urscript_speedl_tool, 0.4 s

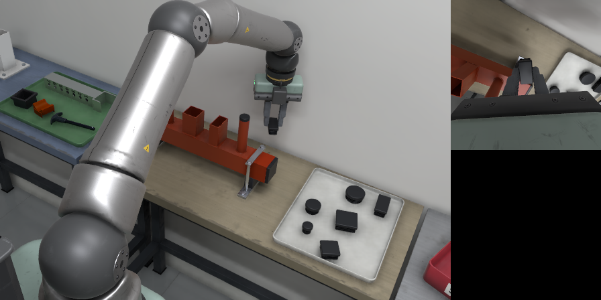R 162 727 1032, 0 100 0, 100 0 1, 24. Base. Camera 882, 4 63 78, 100 -6 0

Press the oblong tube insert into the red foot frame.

speedl(in_tool([0.025, -0.181, -0.096, 0.01, 0.01, 0.70]), a=5)
rq_move(227)
set_base([0.000, 0.000, 0.000])
